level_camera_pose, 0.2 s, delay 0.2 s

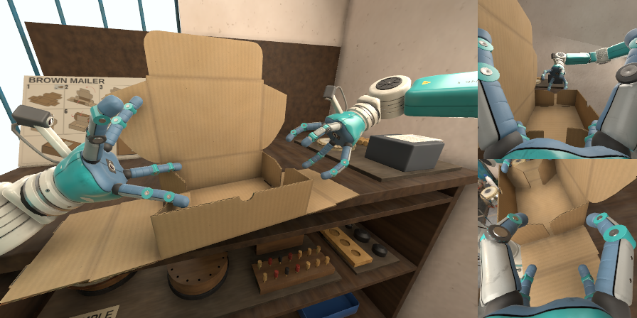R 152 124 360, -82 56 -16, 33 67 66, 102, tips 0 -57 123, 57 0 123, 0 58 123, -58 0 123. L -111 67 244, 87 -35 34, 2 -67 -74, 126, tips 0 94 108, 94 0 110, 0 -93 112, -92 0 113. Base. Head -5 21. Camera 204, 0 35 94, 100 0 0
R538531340418556484533567566102t500500500i500500500m500500500r500500500 L472517311587465534502433426126t500500500i500500500m500500500r500500500 B500500500 E500500

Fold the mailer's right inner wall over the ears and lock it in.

R535535354419557487538568562096t500502500i493500500m500493500r507500500 L471520311588468535505433426126i500500499m500489482r487500482
